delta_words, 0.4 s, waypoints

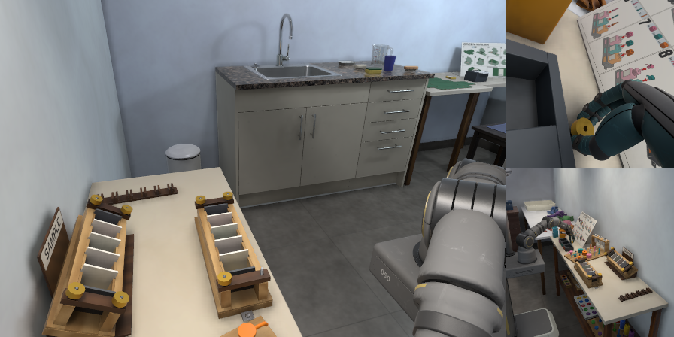R 54 527 -42, 1 100 0, -49 0 -87, 18, tips 14 22 104, 21 52 106, 6 53 105. Base. Camera 540, 0 44 90, 100 -1 0

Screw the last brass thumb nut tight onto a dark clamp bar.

R left 1 up 48 away 24 ccw 6 close 15t503523492i498487496m499489496 B500500500
